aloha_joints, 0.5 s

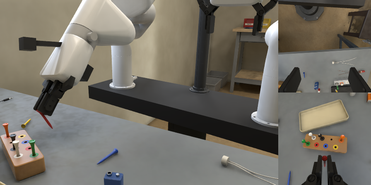R joints 85 46 -57 108 53 12 8, 648 -10 98, 66 7 -74, -9 -98 -17, 10. L joints 71 -50 -38 134 -28 89 -132, 350 259 244, 0 0 -100, -5 100 0, 89. Camera 905 435 273, -75 -59 -31, -62 79 0
[1.236, -0.874, -0.662, 2.340, -0.493, 1.556, -2.311, 1.00, 1.475, 0.794, -0.992, 1.892, 0.933, 0.208, 0.139, 0.11]

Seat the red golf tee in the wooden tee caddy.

[1.235, -0.875, -0.662, 2.341, -0.493, 1.555, -2.311, 1.00, 1.442, 1.084, -0.958, 1.756, 0.950, -0.155, 0.139, 0.00]
